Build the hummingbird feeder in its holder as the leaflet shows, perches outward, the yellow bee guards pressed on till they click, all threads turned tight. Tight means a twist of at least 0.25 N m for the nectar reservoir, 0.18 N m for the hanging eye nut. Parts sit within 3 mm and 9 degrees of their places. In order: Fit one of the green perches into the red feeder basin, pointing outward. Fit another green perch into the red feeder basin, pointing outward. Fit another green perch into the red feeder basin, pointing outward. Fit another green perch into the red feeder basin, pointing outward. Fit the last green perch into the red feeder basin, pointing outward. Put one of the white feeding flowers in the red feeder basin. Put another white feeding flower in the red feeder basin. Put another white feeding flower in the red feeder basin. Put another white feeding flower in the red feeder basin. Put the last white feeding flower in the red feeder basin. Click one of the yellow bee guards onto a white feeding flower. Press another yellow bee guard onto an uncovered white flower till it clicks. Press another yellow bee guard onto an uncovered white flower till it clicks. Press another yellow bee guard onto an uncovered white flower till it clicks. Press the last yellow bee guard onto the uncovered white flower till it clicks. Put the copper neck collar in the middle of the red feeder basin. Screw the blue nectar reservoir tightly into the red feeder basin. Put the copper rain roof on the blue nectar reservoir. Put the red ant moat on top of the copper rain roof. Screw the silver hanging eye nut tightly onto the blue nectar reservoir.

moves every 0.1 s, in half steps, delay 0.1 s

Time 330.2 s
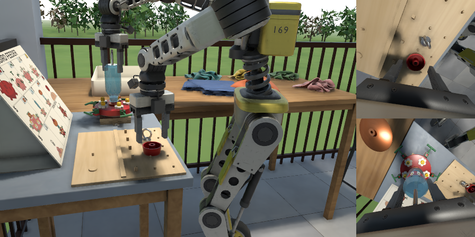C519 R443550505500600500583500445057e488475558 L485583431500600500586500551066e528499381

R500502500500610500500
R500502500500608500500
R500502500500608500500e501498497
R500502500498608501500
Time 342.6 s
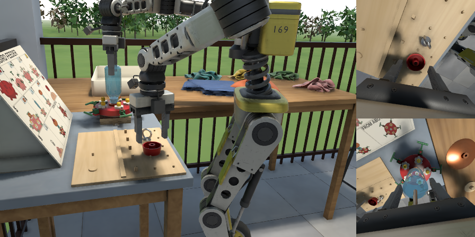C519 R444551505500600499481501598070e485488564 L485583431500600500586500551066e527499381

R501500497500434500500
R500500500
R500500500500496500500
hold
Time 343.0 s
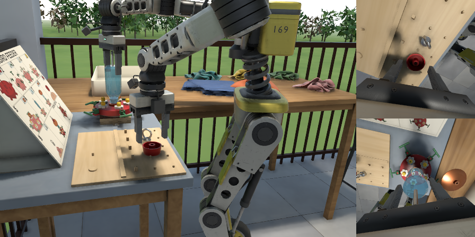C519 R444551505500600500436500577070e485489563 L485583431500600500586500551066e527499381

R500500500500500500479
hold
hold
hold
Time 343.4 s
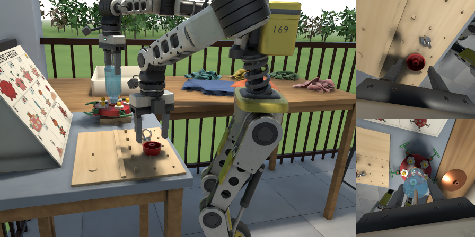C519 R444551505500600500436500577057e485489563 L485583431500600500586500551066e527499381

R500500500500526500500e502490499
R500500500500570500500
R500500500500600500500
R500500500500610500500
